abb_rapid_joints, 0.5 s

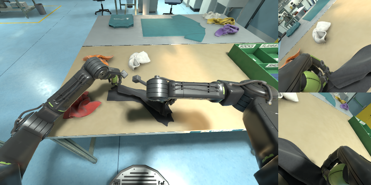R joints 74 28 -87 118 44 -115 120, 434 -112 864, 0 -2 -100, 78 -63 1, 0, tips 13 51 119, 17 58 125, 3 56 124, -12 53 122, -27 55 110. L joints 48 29 -45 102 33 -84 34, 549 125 865, 1 1 -100, -98 22 -1, 0, tips 16 -51 119, 27 -56 124, 3 -56 124, -12 -52 122, -27 -54 110. Torso joints 370. Base. Head 0 50. Camera 100 0 1334, 64 0 -77, 0 -100 0
T_ROB_R: MoveAbsJ [74.0,27.5,-86.7,118.1,43.8,-115.3,120.2], vmax, fine, tool0;
T_ROB_R: g_MoveTo 0.0;
T_ROB_R: Set_thumb [13.4,51.3,118.7];
T_ROB_R: Set_index [17.5,57.5,124.7];
T_ROB_R: Set_middle [3.1,55.9,124.2];
T_ROB_R: Set_ring [-12.3,52.8,121.6];
T_ROB_R: Set_little [-27.2,54.5,109.5];
T_ROB_L: MoveAbsJ [48.3,28.9,-44.9,101.9,33.3,-84.0,34.1], vmax, fine, tool0;
T_ROB_L: g_MoveTo 0.0;
T_ROB_L: Set_thumb [16.0,-51.4,119.2];
T_ROB_L: Set_index [26.7,-55.6,124.5];
T_ROB_L: Set_middle [2.9,-55.7,124.3];
T_ROB_L: Set_ring [-12.4,-51.9,121.9];
T_ROB_L: Set_little [-27.4,-53.9,109.6];
Set_torso [369.6];
Set_base [0.0,0.0,0.0];
Set_head [0.1,50.0];

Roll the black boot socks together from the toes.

T_ROB_R: MoveAbsJ [75.2,28.0,-92.6,120.3,43.0,-112.6,123.8], vmax, fine, tool0;
T_ROB_R: Set_thumb [19.2,70.7,106.9];
T_ROB_R: Set_index [19.5,38.8,116.5];
T_ROB_R: Set_middle [4.3,46.9,120.1];
T_ROB_R: Set_ring [-12.3,53.3,121.6];
T_ROB_R: Set_little [-27.5,55.0,109.6];
T_ROB_L: MoveAbsJ [45.4,29.8,-45.6,103.7,31.6,-82.5,35.3], vmax, fine, tool0;
T_ROB_L: Set_thumb [19.9,-71.5,106.1];
T_ROB_L: Set_index [20.3,-38.8,116.7];
T_ROB_L: Set_middle [4.2,-47.1,120.2];
T_ROB_L: Set_little [-27.3,-53.8,109.6];
